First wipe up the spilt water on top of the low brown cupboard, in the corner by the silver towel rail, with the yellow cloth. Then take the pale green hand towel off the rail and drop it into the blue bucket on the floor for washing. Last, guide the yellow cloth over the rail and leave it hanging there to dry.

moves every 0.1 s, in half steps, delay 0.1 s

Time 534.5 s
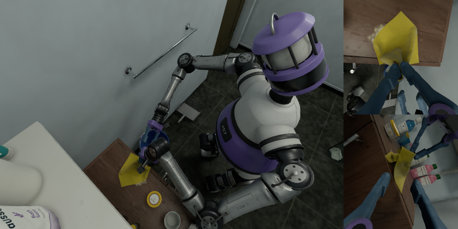C560 R463718327468514406436424511045e519674439 L458709301456590498413458525002e532681242

hold
hold
hold
hold
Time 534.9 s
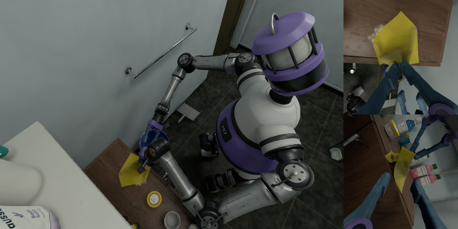C560 R463718327468514406436424511045e519674439 L458709301456590498413458525002e532681242

hold
hold
hold
hold
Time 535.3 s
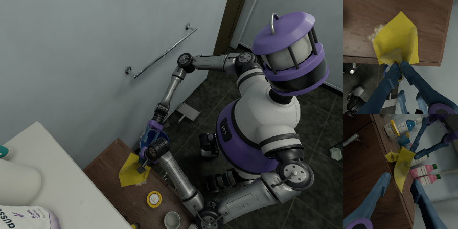C560 R463718327468514406436424511045e519674439 L459709301456590498413458525002e532681242

hold
hold
R501500497498502501500
R499504489494506505500 L500494500
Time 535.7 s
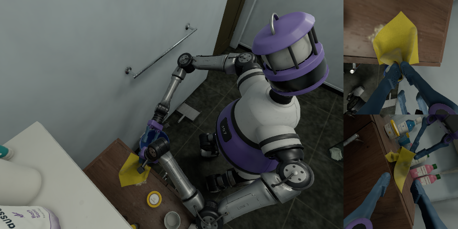C560 R463718327468514406436424511045e519674439 L458709301456590498413458525002e532681242

R499508480487512511496 L500488500
R499510471479522517500 L500484500
R499512467473528522494 L500486500
R498514468474530524500 L500492500
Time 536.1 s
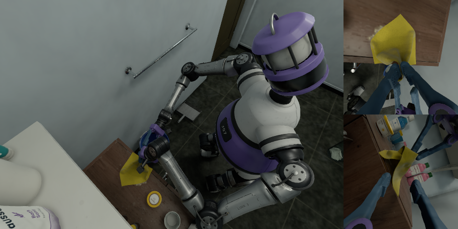C560 R463720321454495412448420531039e530695432 L458706301456590498413458525002e531680242

R497514470476528523500
R500510478482522518500
R502506486487514511500
R501504493
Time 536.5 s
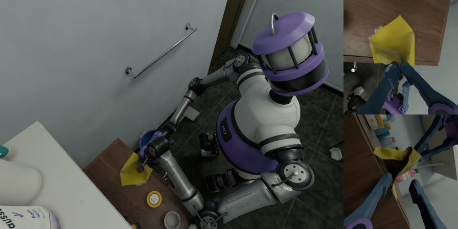C560 R462722316442478421464420549039e538707422 L458706301456590498413458525002e531680242

R499502498498502501500 L500500500
hold
hold
R494494487496498495500
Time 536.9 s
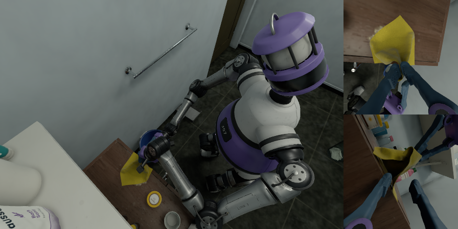C560 R462722316441476423466421551039e540709419 L458706301456590498413458525002e531680242

R487490477490494494497
R485488474489492492500
R485488474489492492500
R484488477492494493500
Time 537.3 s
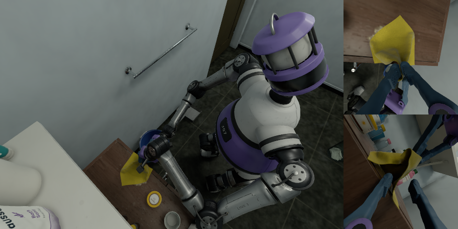C560 R460720311444474422460426554036e536707415 L458706301456590498413458525002e531680242

R488490479492496493481
R492494488
R497498495499498498478
R496500497
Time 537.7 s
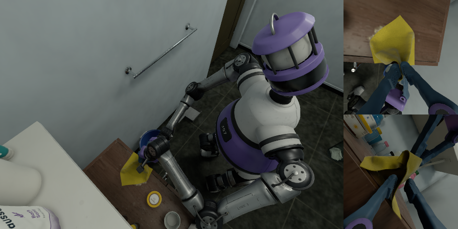C560 R457718307445472421455430556003e532705410 L458706301456590498413458525002e531680242

R496500497
hold
hold
hold
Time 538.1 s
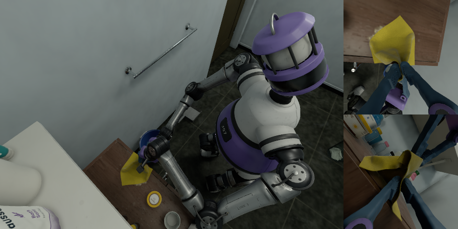C560 R457718307445472421455430556001e532705410 L458706301456590498413458525002e531680242

hold
hold
hold
hold
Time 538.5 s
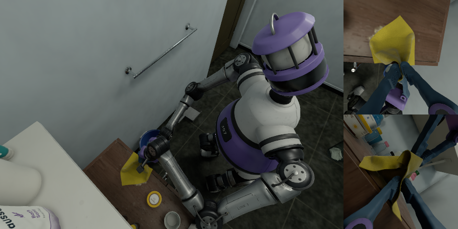C560 R457718307445472421455430556001e532705410 L458706301456590498413458525002e531680242

hold
hold
hold
hold
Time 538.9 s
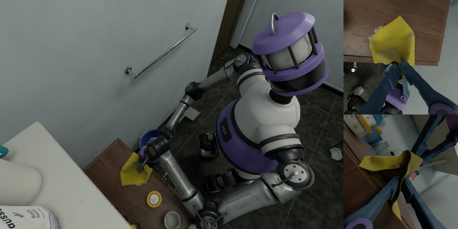C560 R457718307445472421455430556001e532705410 L458706301456590498413458525002e531680242

hold
L500498500500500500518
L500496500500500500528
L500492500
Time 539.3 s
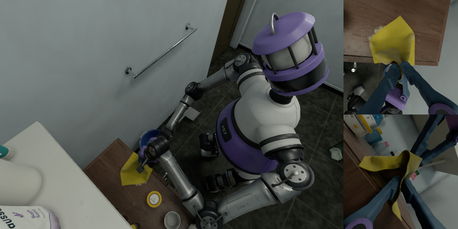C560 R457718307445472421455430556001e532705410 L458706301456590498413458525012e531680242

L502488499
L513478489496506500500
R500498500501500502500 L525468479490516498500
R499494503507502505500 L542452466485526496500
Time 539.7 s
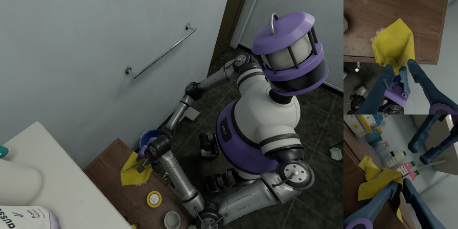C560 R457718307445472421455430556001e532705410 L461702299456590497414459530030e531679241

R497490508516504510500 L557438457479532494503
R495486513526504516500 L568426456477538493500e508424434
R492482515533506522500 L576422461474542493509e510388424
R491476518540508527500 L584422466474542493500e513376436
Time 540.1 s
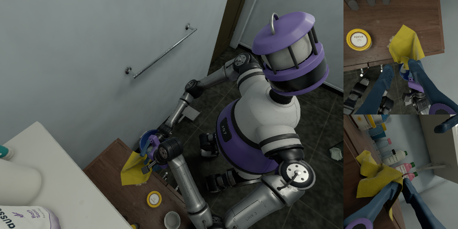C560 R456716309445479419465418546001e532704414 L474687290458590495424468557038e532669230

R493472521545508529500 L589426472474540493505e523376442
R493470521547506528500e505498520 L591426476473540491500e530376457
R492466520543506524500e509502522 L590426479475540490504e533386468
R489450523534506510500 L582434480478536491500e535408476
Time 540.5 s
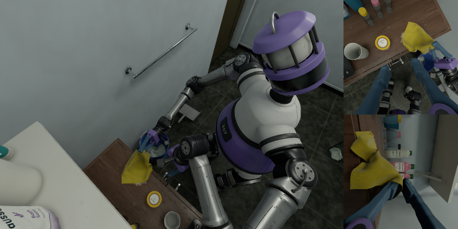C560 R454710313443494418486402516001e534703421 L493670285459591489446485583047e537641217

R490428525527504496500 L568444485481532494500e534426483
R491418527524502490500 L550458489487522495500e530440488
R492420524524502490500e476470514 L532474493491514495500e523452493
R492420524524504490500e469464509 L513488496e513472498
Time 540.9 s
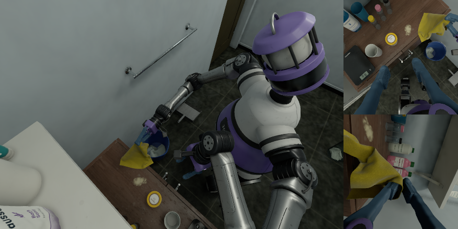C560 R452694319441513420485401495001e532701426 L507659282460590486464498593048e545624212

R494420525524502490500e459450511 L504496498497502499503
R497422530526502490500e455438517
R500422536526504490500e458432518
R504422545522504490500
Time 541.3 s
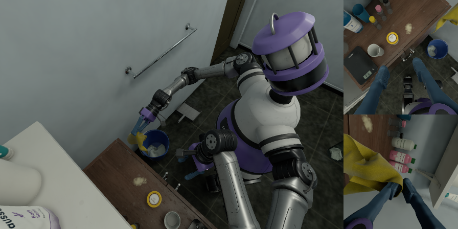C560 R451676325441532426478405477001e524690429 L508659282460590485466500594051e547621212

R509426551518502491500
R515428559514500491500
R520428568510500493500
R526432576508500494500
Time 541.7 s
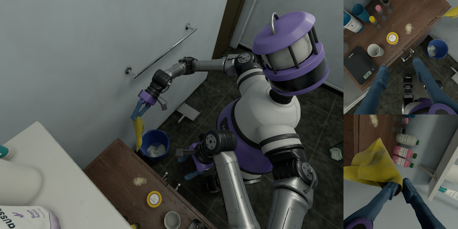C560 R454657340442545432471411465001e519673438 L508659282460591485466500594051e547621212

R530438579507498492500
R530440581507498492500
R529440582508500494500
R529440582508500494500
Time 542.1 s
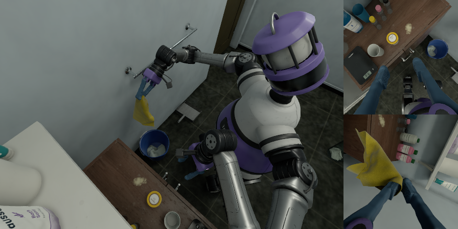C560 R460645356445551434467414461001e521666447 L508659282460591485466500594051e547621212

R529442582507500492500
R529442582507500492500
R529440584508500494500
R529440584508500494500
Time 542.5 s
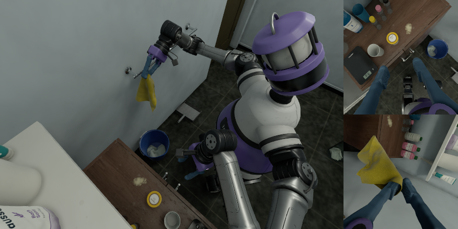C560 R467632374447558437463418456001e526656457 L508659282460591485466500594051e547621212

R525444583507498492500
R520448588507498492500
R513454591507500492500
R505464589508500494500
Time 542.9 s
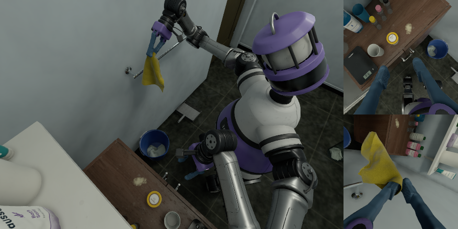C560 R472619394451564441460423451001e531648463 L508659282460591485466500594051e547621212

R501474584506500495500
R494482579506502495500
R487490579508502494500
R482496578508500494500
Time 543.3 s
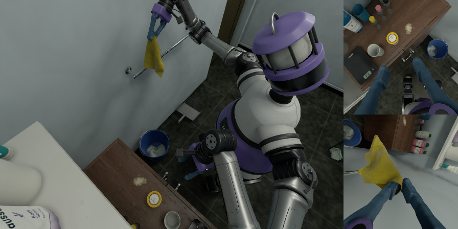C560 R471614415454569445456428447001e535642467 L508659282460591485466500594051e547621212

R479500575506500495500e513478509
R479502570505500496500e513478509
R480504563505502497500e510480506
R482506546505502497500e509484505
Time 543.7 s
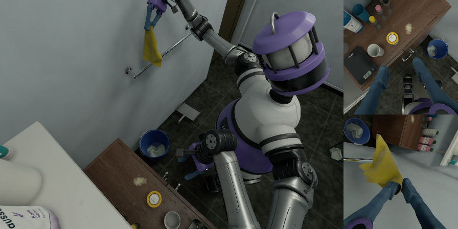C560 R467614429457573447454431444001e537639468 L508659282460591485466500594051e547621212

R488502530e506484504
R494500516502500499500e503492501
hold
hold
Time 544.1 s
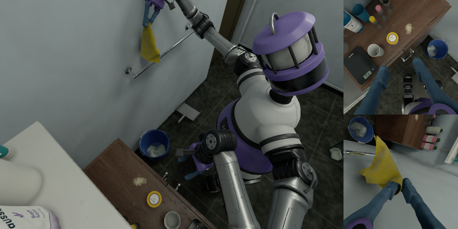C560 R465615435457574448453433443001e539636469 L508659282460591485466500594051e547621212

hold
hold
hold
hold
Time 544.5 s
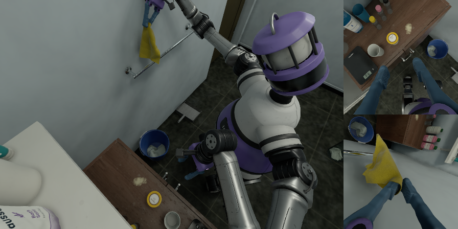C560 R465615434457574448453433443001e538636469 L508659282460591485466500594051e547621212

hold
hold
hold
hold
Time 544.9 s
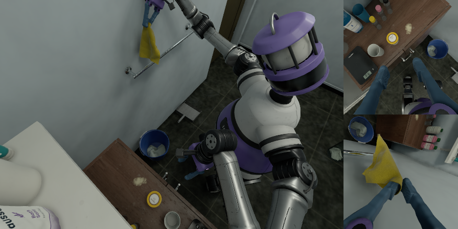C560 R465615434457574448453433443001e539636469 L508659282460591485466500594051e547621212

hold
hold
hold
hold
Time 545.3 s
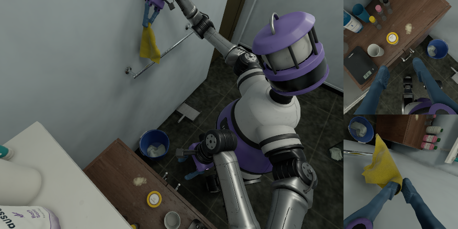C560 R465615434457574448453433443001e539636469 L508659282460591485466500594051e547621212

hold
hold
hold
hold
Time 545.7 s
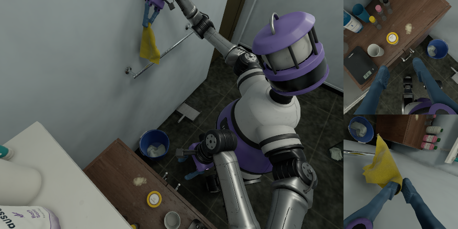C560 R465615434457574448453433443001e539636469 L508659282460591485466500594051e547621212

hold
hold
hold
hold
